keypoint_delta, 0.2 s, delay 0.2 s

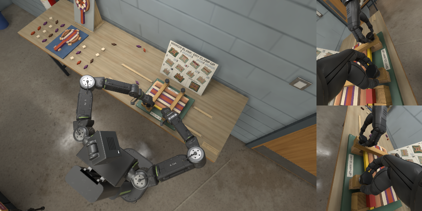R 42 1247 453, 1 100 -1, -39 1 92, 39, tips 11 14 104, 20 65 106, 5 65 106, -8 34 50, -18 33 45. L -82 1249 541, -1 100 1, -98 -2 21, 39, tips 13 -14 105, 21 -66 105, 5 -65 106, -8 -33 51, -18 -33 46. Base. Camera 1355, 0 92 39, 100 0 0

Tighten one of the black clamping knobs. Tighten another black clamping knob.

R502499500525501534471500469t501501500i500498500m501498500r500501505l500500504 L500499499512500457491499538t499499500i499502500m501502500r500499504l500501504 B500500500
